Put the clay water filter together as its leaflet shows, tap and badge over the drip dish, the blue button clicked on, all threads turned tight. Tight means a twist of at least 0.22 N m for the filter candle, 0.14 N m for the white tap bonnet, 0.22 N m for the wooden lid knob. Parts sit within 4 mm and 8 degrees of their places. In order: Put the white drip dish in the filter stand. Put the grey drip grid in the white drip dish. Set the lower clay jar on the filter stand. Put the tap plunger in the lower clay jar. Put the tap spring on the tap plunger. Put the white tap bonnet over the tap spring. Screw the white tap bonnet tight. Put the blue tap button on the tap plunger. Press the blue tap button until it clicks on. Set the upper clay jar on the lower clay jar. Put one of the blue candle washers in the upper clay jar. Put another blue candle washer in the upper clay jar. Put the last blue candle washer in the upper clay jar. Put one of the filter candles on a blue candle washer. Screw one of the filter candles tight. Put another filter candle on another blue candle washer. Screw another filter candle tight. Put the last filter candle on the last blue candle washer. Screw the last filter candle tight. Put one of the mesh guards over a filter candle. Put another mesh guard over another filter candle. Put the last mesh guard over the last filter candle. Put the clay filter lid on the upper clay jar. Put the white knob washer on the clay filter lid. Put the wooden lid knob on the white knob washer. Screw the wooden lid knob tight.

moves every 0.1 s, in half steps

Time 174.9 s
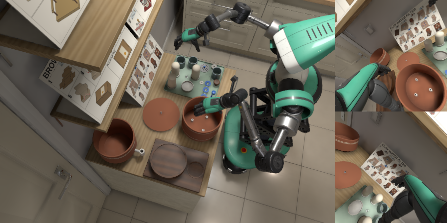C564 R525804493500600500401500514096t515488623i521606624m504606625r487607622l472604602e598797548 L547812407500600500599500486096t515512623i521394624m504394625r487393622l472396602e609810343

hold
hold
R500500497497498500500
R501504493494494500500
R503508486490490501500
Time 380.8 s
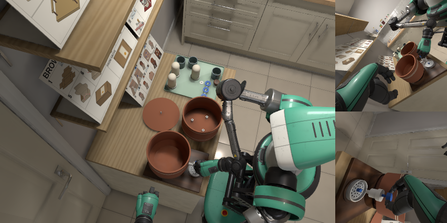C564 R535845351456568559420500440008t515531624i515564626m506545563r490543557l478542552e564772412 L481788299490595529473526407024t515473624i524434626m507434625r490459566l478461560e537802258

R501504501
R500504500
R500504500
R501504499
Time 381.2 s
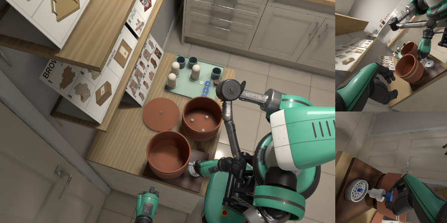C564 R535846351456568559420500440008t515531624i515564626m506545563r490543557l478542552e564773412 L481788299490595529473526407024t515473624i524434626m507434625r490459566l478461560e537802258

R500504500
R500504500
R500500500t501507498i501491497l501500500
Rt501509498i501490497
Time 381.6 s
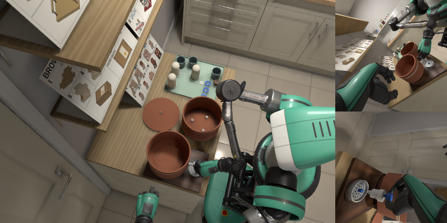C564 R535847350456568559420500440008t515531624i515564625m506545563r490543557l478542552e564773412 L481788299490595529473526407024t515473624i524434626m507434625r490459566l478461560e537802258

Ri502490497r500500499
Rl500500499
hold
hold
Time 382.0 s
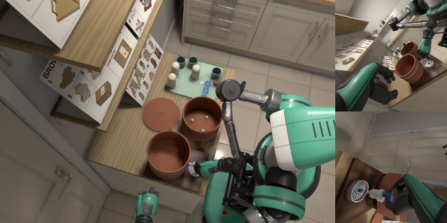C564 R535847350456568559420500440008t515531624i516563625m506545563r490543556l478542551e564773412 L481788299490595529473526407024t515473624i524434626m507434625r490459566l478461560e537802258

R501500501500498500500t501508498i501492498
Rt500503499i500497499
Rt500499500i500501500
R500498500500502500500i500501500
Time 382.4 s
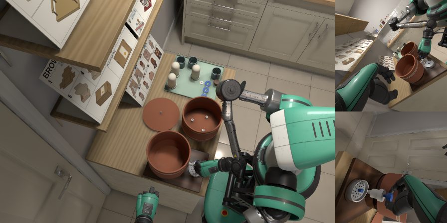C564 R535847350456568558420500440009t515530624i515564625m506545563r490543556l478542551e564773412 L481788299490595529473526407024t515473624i524434626m507434625r490459566l478461560e537802258

R500498500500500500500t500498500i500501500
R500496500t500498500i500502500
R500478500t500495500i500504500r500500501l500500501
R500462500500504500500t500494500i500506500m500501503r500499502l500500503
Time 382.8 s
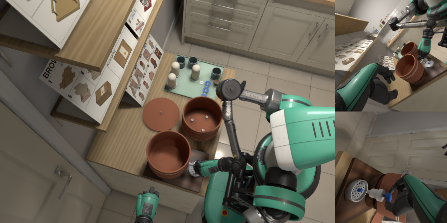C564 R535845350456568558420500440014t515527624i515567625m506545563r490543556l478542551e565772413 L481788299490595529473526407024t515473624i524434626m507434625r490459566l478461560e537802258

R501464501490512501500m500498507r500498506l500499503
R500476503479518504500m500498508r500499504l501498505
R500484503473522507500m500499507l501499503
R499488501473524507500m500500505r500498503
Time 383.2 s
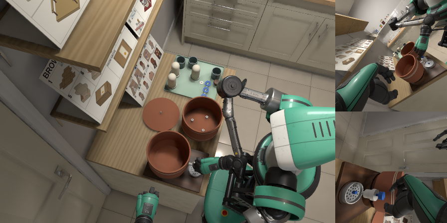C564 R535840351460574554414491449020t515523624i515572625m506543571r490541561l478540556e565772416 L481788299490595529473526407024t515473624i524434626m507434625r490459566l478461560e537802258

R500488503473524507500m500500502r500498504l500500502
R499486504473524507500m500500502e501512513
R500486503473522507500e503506508
R500488503473522507500r500501501l500500502e501512510
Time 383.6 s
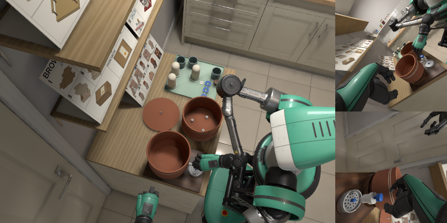C564 R535837351465582545408479467020t515522624i516572625m506543574r490539565l478540558e566775418 L481788299490595529473526407024t515473624i524434626m507434625r490459566l478461560e537802258

R501488501473524507500r500501501e500514511
R501492504473524504500l501500501
R500484503475522506500l501499501
R501488504473522507500
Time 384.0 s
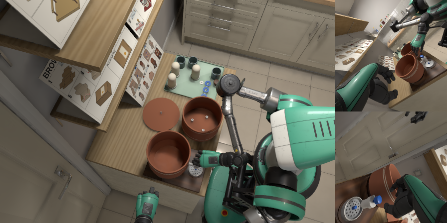C564 R535835351468588536405472485020t515522624i516572625m506543574r490540566l479540559e566778421 L481787299490595529473526407024t515473624i524434626m507434625r490459566l478461560e537802258

R501488504473524507500
R501488504473524507500
R501488504475524506500
R501488501473522507500e501514507
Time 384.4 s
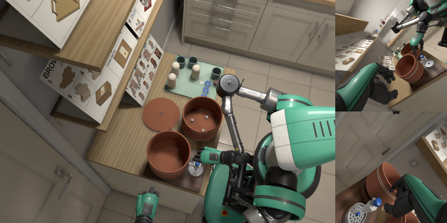C564 R536833351469593522406466510020t515522624i516572625m506543574r490540566l479539560e566783423 L481788299490595529473526407024t515473624i524434626m507434625r490459566l478461560e537802258

R500488503473522507500e501500504
R501488504475522506500e501490504
R503492503483514503500e501490501
Re501492499
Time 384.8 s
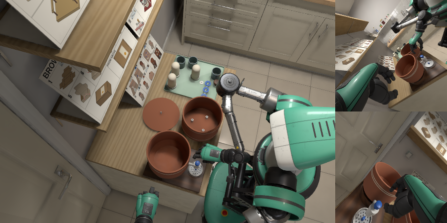C564 R536831352468594510410466528020t515522624i516572625m506543574r490540566l479539560e567782424 L481788299490595529473526407024t515473624i524434626m507434625r490459566l478461560e537802258

hold
R500500500
hold
hold
Ri499500500
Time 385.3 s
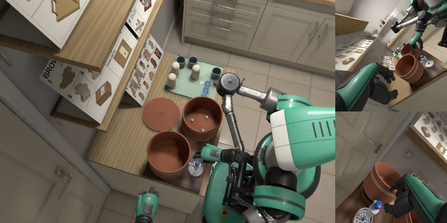C564 R536831352468594510410466528020t515522624i516572625m506543574r490540566l479539560e567782424 L481788299490595529473526407024t515473624i524434626m507434625r490459566l478461560e537802258

Rt515505501i500508501m500502504r500500502
Rt541525493i501532497m499511532r499500517l500500504
Rt551546477i504556483m497554551r496527548l496508529
Rt536560461i510557474m497598528r491578546l488541544
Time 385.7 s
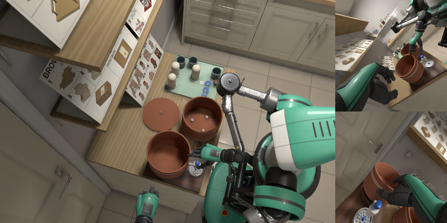C564 R536831352468594510410466528026t563554612i517616618m504573621r488550603l480541579e567782424 L481788299490595529473526407024t515473624i524434626m507434625r490459566l478461560e537802258

Rt501561455i509537477m500597494r493598515l477575524
Ri507515488m501557476r496576484l484571499
Rt489515489i503504496m501511492r501524488l494535489
Rt499498503i498490509m500491506r501503497l500510493
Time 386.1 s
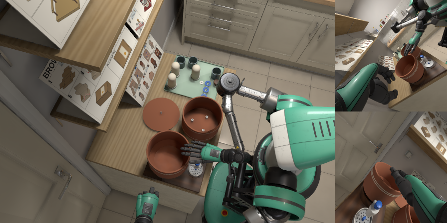C564 R536831352468594510410466528027t559602575i526641600m504648608r483637605l459614593e567782424 L481788299490595529473526407024t515473624i524434626m507434625r490459566l478461560e537802258

Rt498485511i491462525m499459519r501476513l501495503
Rt488472513i490430527m500414502r503433510l507462511
Rt475461508i495421513m502410466r506410476l516429492
Rt469458496i499448502m503442450r506431452l516434465
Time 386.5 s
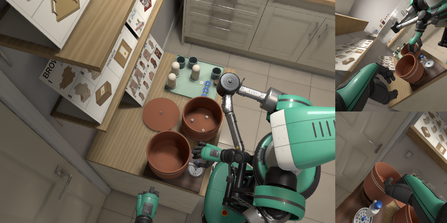C564 R536831352468594510410466528000t541569588i516563628m505551598r488552602l463552596e567782424 L481788299490595529473526407024t515473624i524434626m507434625r490459566l478461560e537802258

Rt477471493i501477497m502481464r504472454l518468457
Rt486482496i500494499l506495474
Rt494494498i500498500m500499496r500500492l501500493
R500502500t498498498i500497499l500500498
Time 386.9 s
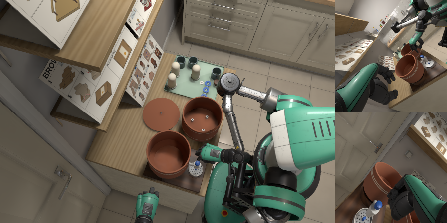C564 R536831352468594510410466528000t523545582i516552626m506544575r490540567l478539561e567782424 L481788299490595529473526407024t515473624i524434626m507434625r490459566l478461560e537802258

R500514500t498499498i501496499m500500499
R500528500
R499530501t499499499
R499524501
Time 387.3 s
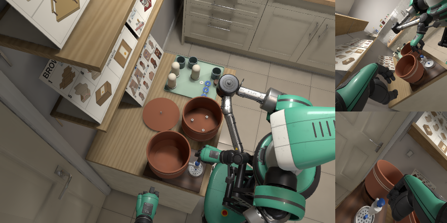C564 R535836352468594510410466528000t521544580i517548625m506544574r490540566l477538560e566784424 L481788299490595529473526407024t515473624i524434626m507434625r490459566l478461560e537802258

R500512500
hold
R500500500
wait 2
R500510500
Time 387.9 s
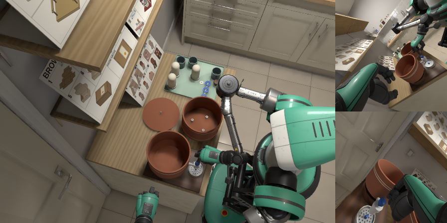C564 R535837352468594510410466528000t521544580i517548625m506544574r490540566l477538560e566785423 L481788299490595529473526407024t515473624i524434626m507434625r490459566l478461560e537802258

R499522499
R499526499
R499520499
hold
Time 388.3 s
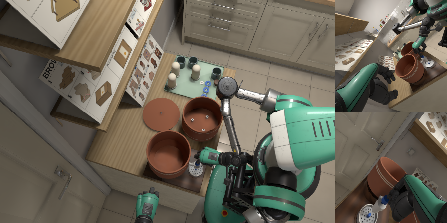C564 R535842351468594510410466528000t521544580i517548625m506544574r490540566l477538560e566787423 L481788299490595529473526407024t515473624i524434626m507434625r490459566l478461560e537802258

hold
hold
R501502501
R501506501
R500508500
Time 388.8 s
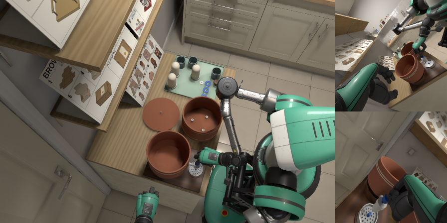C564 R535842351468594510410466528000t521544580i517549625m506544574r490540566l477538560e566788423 L481788299490595529473526407024t515473624i524434626m507434625r490459566l478461560e537802258

R500508500e499496496
R501510501
R501512501
R500512500501500499500i500498499
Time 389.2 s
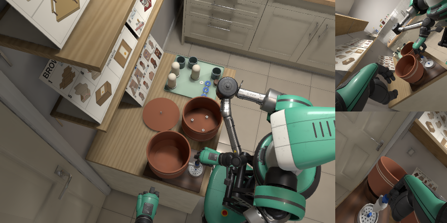C564 R535843351467594510411465528000t521544580i517550625m506544574r490540566l477538560e566787422 L481788298490595529473526407024t515473624i524434626m507434625r490459566l478461560e537802258

R500514500i500497499
R501514501
R501516501
Ri500496499
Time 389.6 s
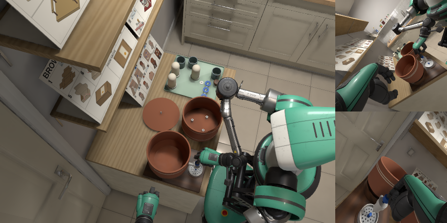C564 R535843351466594510411465528000t521544580i517550625m506544574r490540566l477538560e566787422 L481787298490595529473526407024t515473624i524434626m507434625r490459566l478461560e537802258

R499500501500500500500i500495498
R499500501500500497500
Ri500498499
Ri500499500
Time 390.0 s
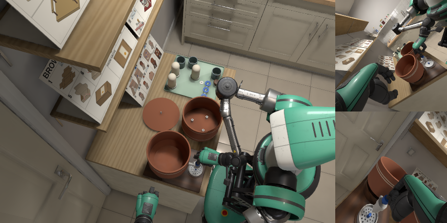C564 R535843351467594510411466528000t521544580i518545623m506544574r490540566l477538560e566787422 L481788299490595529473526407024t515473624i524434626m507434625r490459566l478461560e537802258

R503504500500500500500i500498499
Ri500499500
Ri499500500
R501500501500500497500i500499500
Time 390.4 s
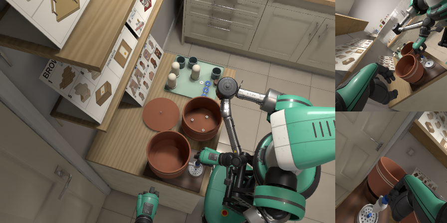C564 R535842351467594510411465528000t521544580i517547624m506544574r490540566l477538560e566787422 L481788299490595529473526407024t515473624i524434626m507434625r490459566l478461560e537802258

R501492501i499500500
R500476500
R500458500i500501500
R500462500
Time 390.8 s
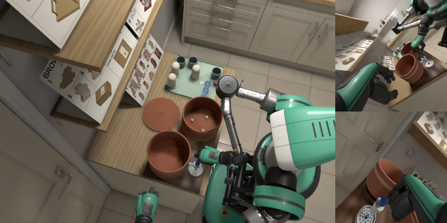C564 R535837351468594510410466528000t521544580i518546624m506544574r490540566l477538560e566786423 L481788299490595529473526407024t515473624i524434626m507434625r490459566l478461560e537802258

R500480500
hold
Ri500502501
Lt500499500i500502500m500501500
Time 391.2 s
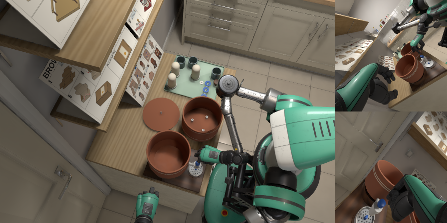C564 R535836351468594510410466528000t521544580i518545624m506544574r490540566l477538560e566785423 L481788299490595529473526407024t515473624i524434626m507434625r490459566l478461560e537802258

L499510518499498499500t500495500i500506500m500505500e501502496
Ri499502500 L496524547494494497500e506504492
L492540574490490496500t500495500i499506500m500505500e506506494
L490548586489486494500t500495500i499506500m500505500e499510507
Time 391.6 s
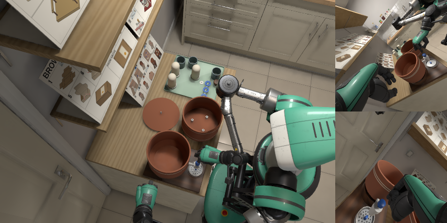C564 R535836351468594510410466528000t521544580i518546624m506544574r490540566l477538560e566785423 L480793309491597524479521405012t515467624i524441626m507440625r490459566l478461560e538803257

R501500501i500502501 L489552593490486493500t500495500i500506500m500505500
Ri500502501 L489552596490486493500t500495500i500506500m500505500
L489552596490486496500t500495500i500506500m500505500
L489552593490486496500t499495500m500505500
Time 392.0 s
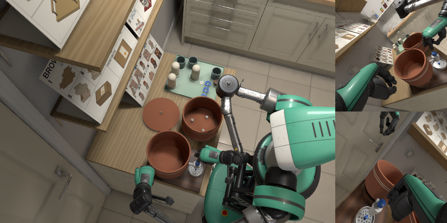C564 R535836351468594510410466529000t521544580i518547624m506544574r490540566l477538560e566785423 L477804328493599515489515402000t516461625i524447626m507446626r490459566l478461560e535806264

L489552593490486496500t499495500i500503499m500505500
L489550593489486494500t500494498i499504498m499503498r500500499l500500499
L489552593489486494500t502485494i498508497m499507496r500500497l501499498
L489550593490486496500t502485494i498507497m499507496l501499497
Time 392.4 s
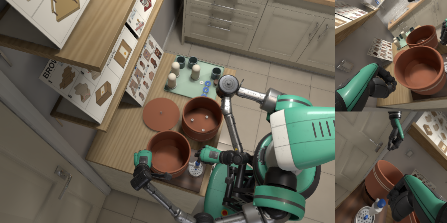C564 R535836351468594510410466528000t521544580i518548624m506544574r490540566l477538560e566785423 L475815346497600507499507400000t515457624i524450625m506449624r490459565l479461558e532808275

L490546586490486496500t501496498i499503499m500502499r500500497
L492540574492488497500t501498499i499502499m500501500r500500497l501500497
L493532558494490497500r500500497l500500498
L494524545496494499500l500500498
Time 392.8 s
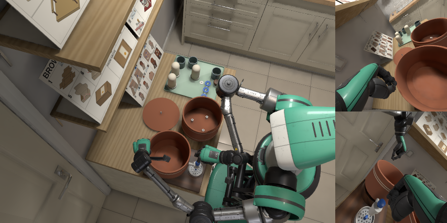C564 R535836351468594510410466529000t521544580i518548624m506544574r490540566l477538560e566785423 L473823360500600501507501400000t515458624i523450625m506449625r490459561l479460555e531808286

L496514527496496499500r500499498l500499499
Lr500499499
L501500501
hold
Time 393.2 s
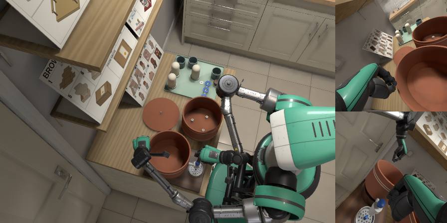C564 R535836351468594510410466528000t521544580i518548624m506544574r490540566l477538560e566785423 L473824363500600499508499400000t515458624i523450625m506449625r490459560l479460554e531807289

hold
hold
L499510499
L499522499
L499526499
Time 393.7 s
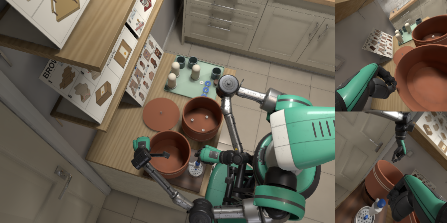C564 R535836351468594510410466528000t521544580i518548624m506544574r490540566l477538560e566785423 L473826362500600500509500400000t515458624i523450625m506449625r490459560l479459554e531809289

L501520499
hold
hold
L500500500
hold
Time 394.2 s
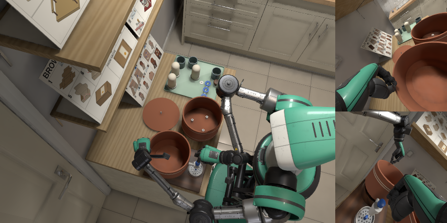C564 R535836351468594510410466529000t521544580i518548624m506544574r490540566l477538560e566785423 L473829362500600500508500400000t515458624i523450625m506449625r490459560l479459554e531810288

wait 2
L500500500
L500504500
L500508500
L500508500
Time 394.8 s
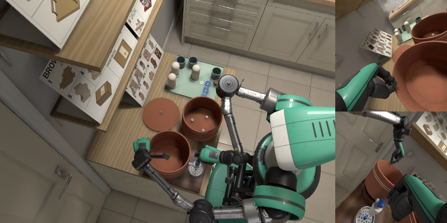C564 R535836351468594510410466528000t521544580i518548624m506544574r490540566l477538560e566785423 L473830362500600500508500400000t515458624i523450625m506449625r490459560l479459554e531810288

L500510500t501492497i499504498m500504498r500500501l500500501
L500510500t502481492i498509496m499509495
Lt504471485i496515493m499514492r499500499l500500499
Lt504471485m499513492r499500497l500499498
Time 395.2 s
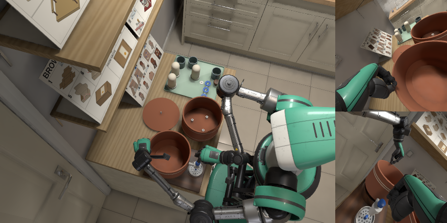C564 R535836351468594510410466528000t521544580i518548624m506544574r490540566l477538560e566785423 L473830362500600500508500400000t515455623i523451625m505451624r490459561l479459555e532811288

Lt504474486i496513494
L499508501t503482490i499511495m500508495r500499497l500499498
Lt504475486i498515493m499511493l500499498
Lr500499498
